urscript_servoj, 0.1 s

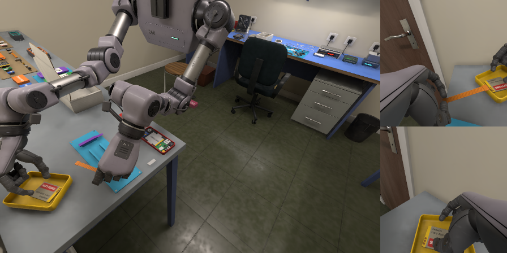R joints 56 -20 40 6 -61 14, 720 36 56, -11 41 -91, 99 13 -6, 21, tips 15 22 124, 23 71 126, 5 43 74, -11 40 66, -27 38 60. L joints 27 -10 101 -9 -85 30, 612 196 91, 16 -34 -93, -91 -41 0, 1, tips 16 -36 108, 22 -57 110, 5 -46 62, -12 -43 56, -28 -41 51. Torso joints 392. Base. Camera 744 496 521, -67 -33 -67, -50 86 8
servoj([0.9764, -0.3565, 0.7038, 0.0995, -1.0613, 0.2398]) # right
rq_move(200) # right
set_thumb([0.015, 0.022, 0.124]) # right
set_index([0.023, 0.071, 0.126]) # right
set_middle([0.005, 0.043, 0.074]) # right
set_ring([-0.011, 0.040, 0.066]) # right
set_little([-0.027, 0.038, 0.060]) # right
servoj([0.4627, -0.1756, 1.7659, -0.1490, -1.4895, 0.5265]) # left
rq_move(254) # left
set_thumb([0.016, -0.036, 0.108]) # left
set_index([0.022, -0.057, 0.110]) # left
set_middle([0.005, -0.046, 0.062]) # left
set_ring([-0.012, -0.043, 0.056]) # left
set_little([-0.028, -0.041, 0.051]) # left
set_torso([0.392])
set_base([0.000, 0.000, 0.0000])

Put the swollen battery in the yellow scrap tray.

servoj([0.9705, -0.3607, 0.7099, 0.0960, -1.0624, 0.2426]) # right
set_index([0.022, 0.072, 0.126]) # right
set_ring([-0.012, 0.039, 0.065]) # right
set_little([-0.027, 0.038, 0.059]) # right
servoj([0.4590, -0.1700, 1.7725, -0.1447, -1.4935, 0.5254]) # left
set_thumb([0.017, -0.041, 0.106]) # left
set_index([0.022, -0.051, 0.107]) # left
set_base([-0.003, 0.005, -0.0055])
